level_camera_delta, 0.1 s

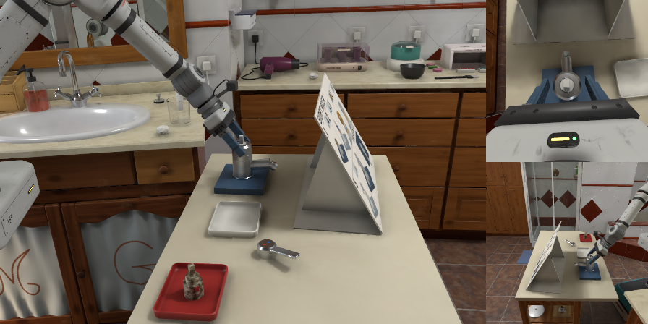R -19 425 1110, 59 80 -10, -16 0 -99, 71. Camera 533, -2 39 92, 100 4 0

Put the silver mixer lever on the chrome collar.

R501478499500500501500
